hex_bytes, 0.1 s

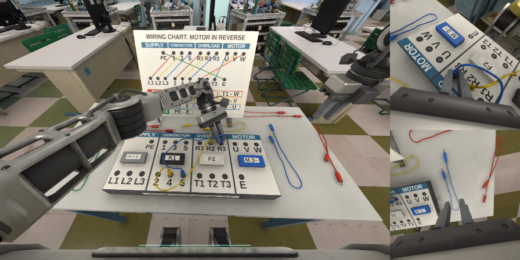R 399 278 295, 0 100 0, 100 0 1, 21. L 102 421 308, 39 72 -57, -83 1 -56, 12. Base. Head 0 50. Camera 495, 0 76 64, 100 0 0

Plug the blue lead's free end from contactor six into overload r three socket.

800800800800800800CE27EF800814800800800F7F800800800800800
